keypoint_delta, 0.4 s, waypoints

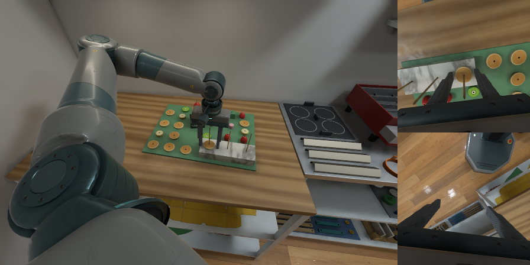R 463 341 19, 0 100 0, -68 0 73, 128. L 42 521 471, 0 100 0, -98 0 21, 59. Base. Head 47 44. Camera 580, 0 70 72, 100 0 0

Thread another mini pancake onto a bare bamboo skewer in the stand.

R500500500500500500500500500 L499472500501500500501500500 B500500500 E500500
